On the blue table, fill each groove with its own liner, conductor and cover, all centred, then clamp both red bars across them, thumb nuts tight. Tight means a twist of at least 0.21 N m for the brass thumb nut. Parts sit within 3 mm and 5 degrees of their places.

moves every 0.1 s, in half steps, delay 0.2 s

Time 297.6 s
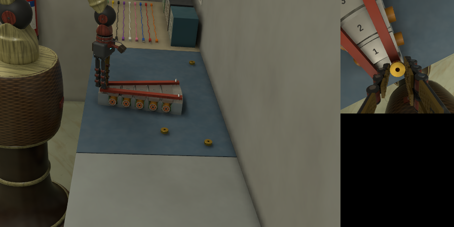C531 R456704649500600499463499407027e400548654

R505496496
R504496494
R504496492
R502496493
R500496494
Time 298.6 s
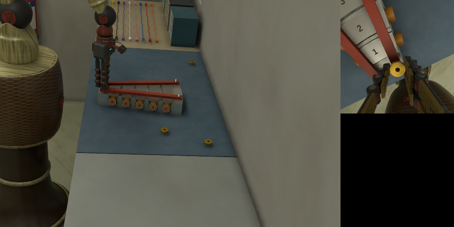C531 R456704649500600500463500407027e401548654

hold
R499504498
R499510496499508498500
R499508496499546498500
R499506496500588500500
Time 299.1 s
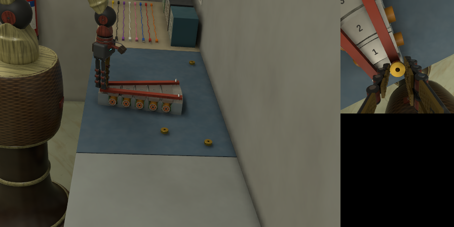C531 R456705649500600500463500407027e401548654

R499506498500612500500
R499504498500616500500
R499504498499616498500
R499504498499618498500
R499504498500618500500
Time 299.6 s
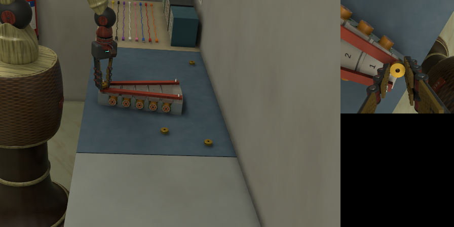C531 R456706649500600500412500453027e402548654

R500504500500618500500
R500504500500618500500
R502504499497618499500
R502504499499618498500
R502504499499618498500
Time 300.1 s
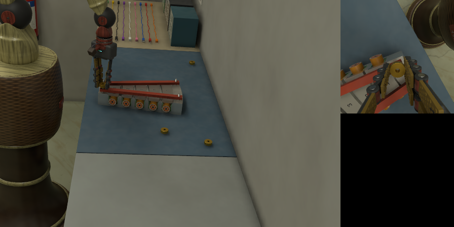C531 R456706649500600500414500550027e402548654

R502504499499618498500
R504504499500616500500
R504504499499616498500
R504502499499618498500
R504502499499618498500
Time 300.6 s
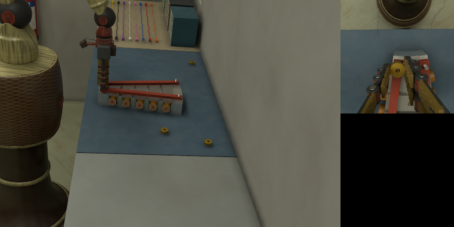C531 R456706649499600499497501600027e402548654

R504502499499618498500
R503502497499618498500
R503502497499618498500
R503502497499618498500
R503502497497618499500
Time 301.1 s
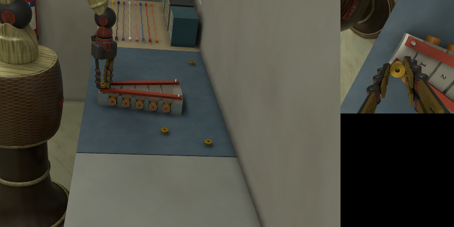C531 R456706649499600500589501546027e403548654

R503502497497618499500
R503502497497616499500
R502502495499616498500
R502502495499618498500
R502502495497618499500
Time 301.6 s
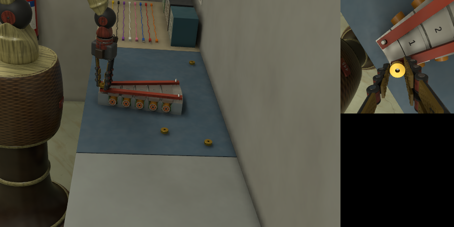C531 R456706649499600500590501457027e403548654

R500502496497610499500
R500500496499572498500
R500500496499530498500
hold
hold
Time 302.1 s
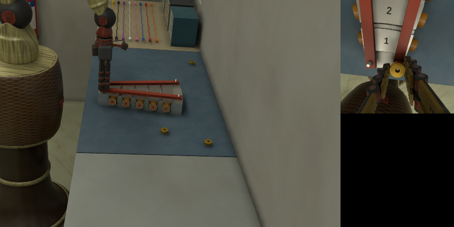C531 R456706649500600500522500403027e402548654

R500500496500502500510
R500500496500502500509
hold
hold
hold
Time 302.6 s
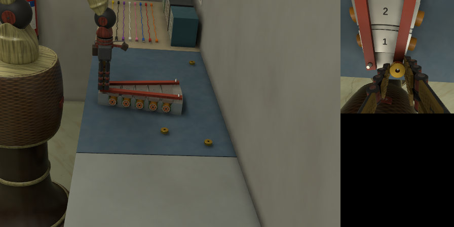C531 R456706649499600500519500402027e403548654

hold
R497498499499492498500
R496498500499454498500
R496496500500412500500
R497496499500390500500
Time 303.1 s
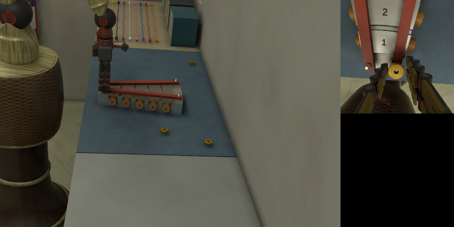C531 R457707649500600500531500405036e403548654

R499498498502386499500
R499498498502384499500
R497498499500384500500
R497496499500384500500
R497498499500384500500
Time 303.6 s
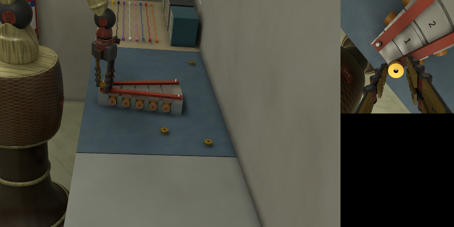C531 R457707649500600500593500464036e403548654

R499498498500384500500
R497498499500384500500
R497496499503386501500
R497496499503386501500
R499498498500384500500
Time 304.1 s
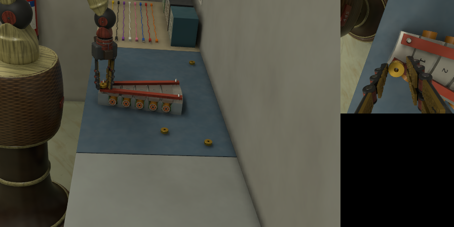C531 R456707649500600500573500568036e403548654

R499498498499384498500
R497498499500384500500
R497496499502384499500
R497498499502384499500
R499498496500384500500
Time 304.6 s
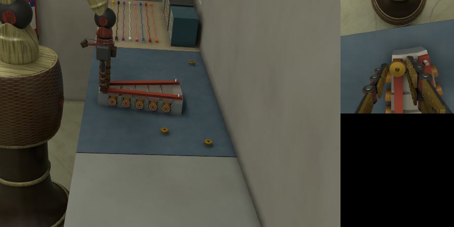C531 R457707649500600500480500598036e403548654

R497498497500384500500
R499496498500384500500
R497496499502386499500
R498498501502386499500
R497498499502384499500
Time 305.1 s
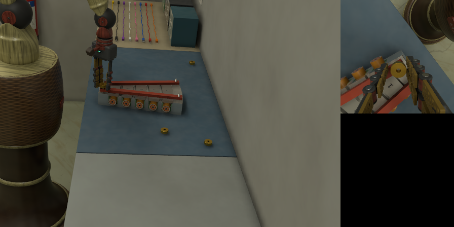C531 R457707649500600499410500544036e403548654

R499498498499384498500
R499496498499384498500
R497496499500384500483
R497496499500384500500
R497498499502392499500
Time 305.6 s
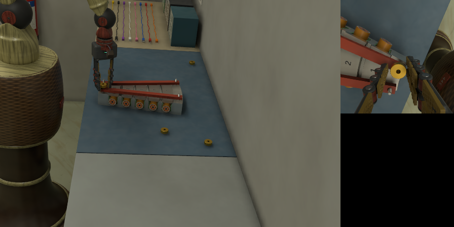C531 R457706649500600500421500439036e403548654

R497498499502430499500
R497498499500472500500
hold
R497498499500500500500
hold
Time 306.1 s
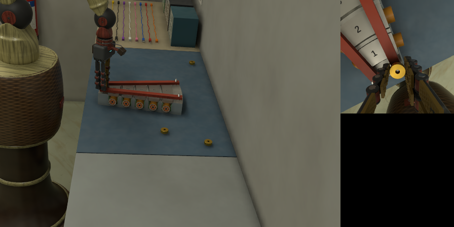C531 R457707649500600500462500408028e403548654

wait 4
R495498498
hold
hold
R495498498500544500500
R495498498500590500500
R497498497500614500500
R499498496500616500500
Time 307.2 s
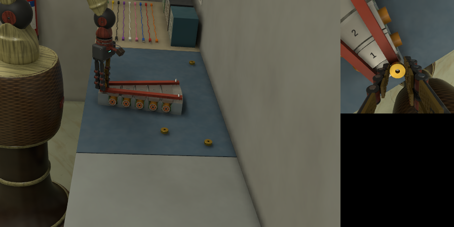C531 R456707649501600500444500417027e402548654

R497498499500616500500
R497498499500616500500
R497498499501616502500
R499498498501616502500
R499496498500616500500
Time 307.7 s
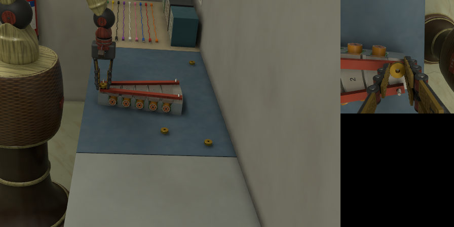C531 R456707649501600500400501503027e402548654

R499496498500616500500
R499496498500616500490
R500496500500616500500
R500496500500616500500
R500496500500616500500
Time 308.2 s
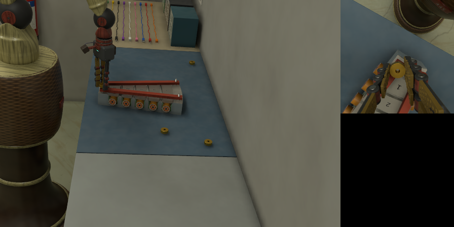C531 R456707649500600500450500587027e403548654

R502496499500616500500
R501496497500616500500
R501496497498616501500
R501496497497616499500
R501496497497614499500
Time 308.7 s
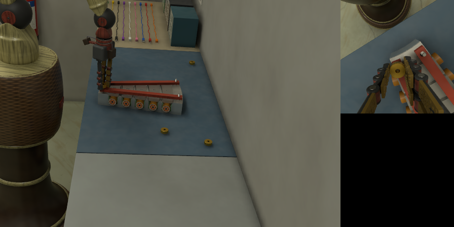C531 R456707649500600500548500588027e403548654

R501496497499616498500
R501496497500616500500
R501496497500616500500
R500496496498616501500
R500496496498616501500
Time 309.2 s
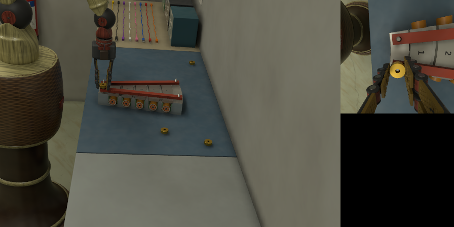C531 R456707649500600500600500506027e403548654

R500496496498616501500
R500496496498616501510
R500496496498616501509
R499496496497608499500
R499496496499570498500
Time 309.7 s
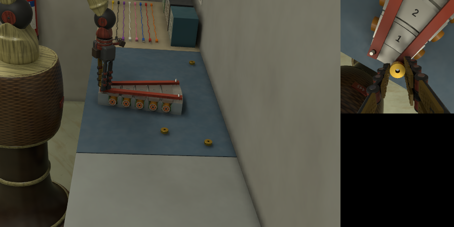C531 R456707649500600500557501418027e403548654

R497496499500528500500
hold
R497498499
hold
hold
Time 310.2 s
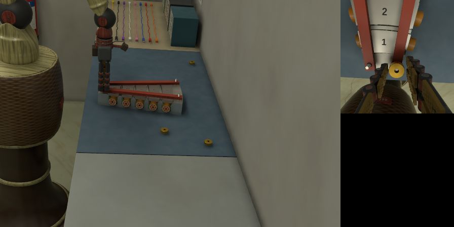C531 R456706649500600500519500402036e403548654

hold
R497496499500454500500
R497496499500410500500
R499498498502386499500
R499498498502384499500
R497498499502384499500
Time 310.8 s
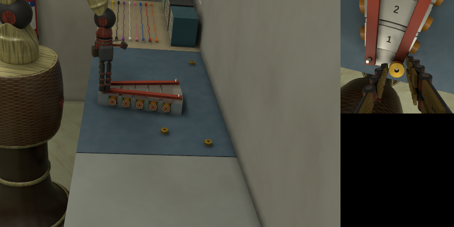C531 R456707649500600500548500412036e403548654

R497496499500384500500
R497496499500384500500
R499496498500384500500
R497498499502386499500
R497498499502386499500
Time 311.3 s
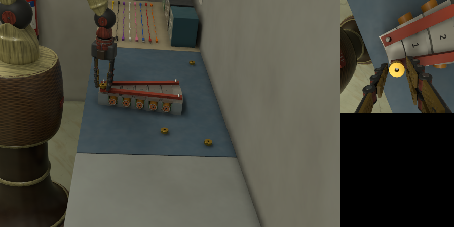C531 R456707649500600500600500494036e403548654

R497498499502384499500
R499498498500384500500
R497498499500384500500
R497498499500384500500
R497496499502384499500
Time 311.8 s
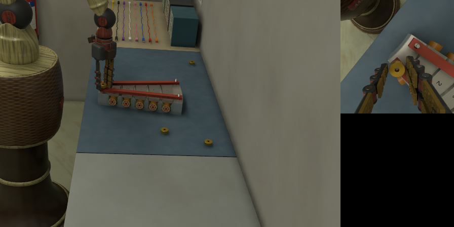C531 R456707649500600500558500582036e403548654

R499496498502384499500
R499496496500384500500
R497498497500384500500
R497498499500384500500
R497498499502384499500
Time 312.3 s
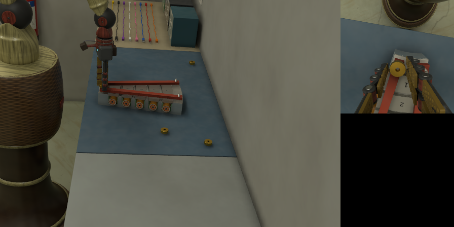C531 R456707649500600500461500592036e403548654

R497498499502384499500
R497498499502386499500
R497496499499386498500
R499496498499384498500
R497496499500384500500
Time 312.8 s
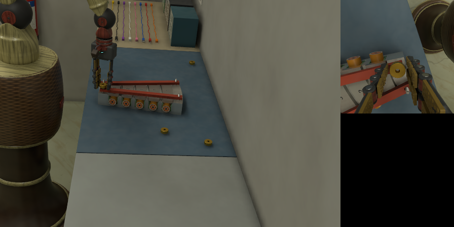C531 R456707649500600500401500515036e403548654

R497498499500384500483
R499498498502384499500
R497498499502392499500
R497496499500430500500
R497496499500470500500
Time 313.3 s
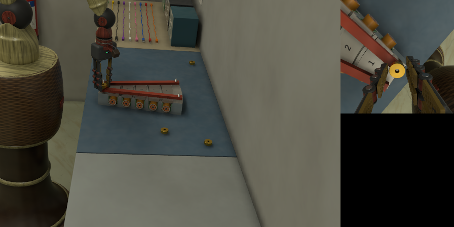C531 R456707649500600500435500424036e403548654

hold
hold
hold
hold
hold
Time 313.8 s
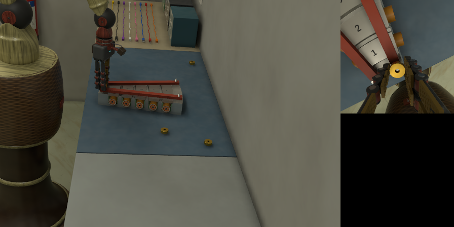C531 R456707649500600500463500407027e403548654

R497498497500546500490
R497498497500592500500
R497498499500616500500
R497498499498616501500
R497498499498616501500
R497498499500616500500
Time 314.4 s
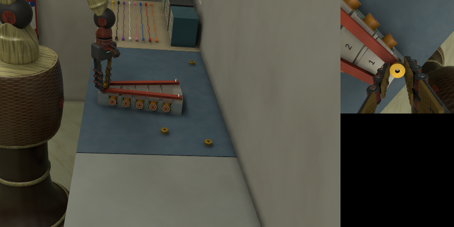C531 R456707649500600500422500437027e403548654

R499498498500616500500
R499498498500616500500
R500498500500616500500
R500498500500616500500
R500498500500616500500
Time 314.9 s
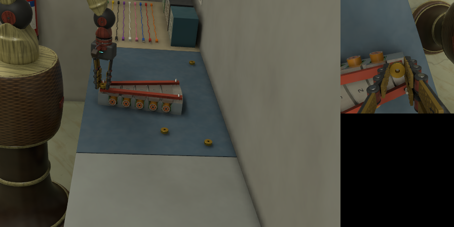C531 R456707649500600500406500533027e403548654

R502498499500616500500
R502498499500616500500
R502496499500616500500
R501496497500616500500
R501496497500616500500
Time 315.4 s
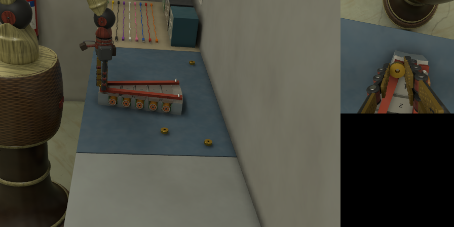C531 R456707649500600500478500598027e403548654

R501496497497616499500
R501496497497616499500
R503496497497616499500
R502496495500616500500
R500496496500616500500
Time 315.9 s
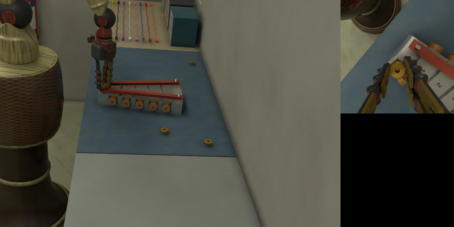C531 R456707649500600500572501570027e403548654

R500496496497616499500
R500496496497616499500
R500496496498616501500
R500496496498618501500
R498496494498616501510
